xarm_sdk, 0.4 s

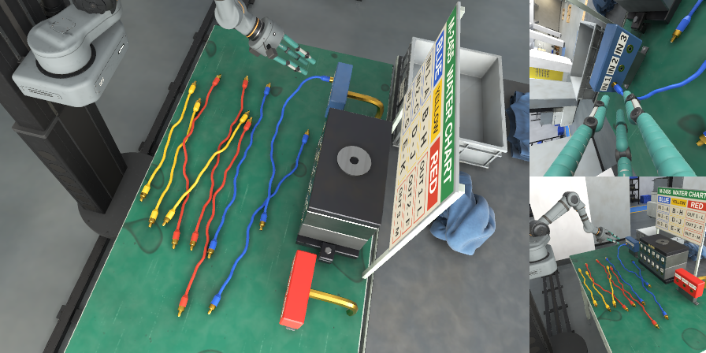R 684 298 147, 81 13 -57, -15 -90 -41, 33. Base. Camera 717 -647 1081, -6 48 -88, 97 23 6
arm.set_servo_cartesian([684.2, 298.1, 146.9, -144.4, -45.2, -36.3])
arm.set_gripper_position(218)
base.move(0.0, 0.0, 0.0)

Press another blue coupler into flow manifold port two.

arm.set_servo_cartesian([657.6, 276.8, 134.1, -144.4, -45.1, -19.1])
